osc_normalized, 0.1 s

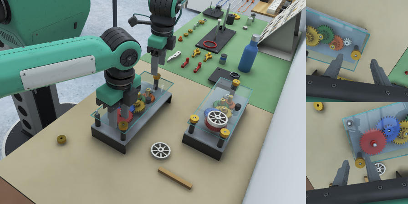R 550 -189 127, -1 0 -100, 7 100 0, 35. L 512 73 140, 2 0 -100, -18 98 -1, 61. Base. Camera 843 -570 605, -35 67 -65, 85 52 9

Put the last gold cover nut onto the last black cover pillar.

[-0.111, -0.055, 0.011, -0.001, 0.002, 0.095, 0.36, -0.055, 0.073, 0.102, 0.002, 0.007, 0.000, -0.84, 0.000, 0.000, 0.000]
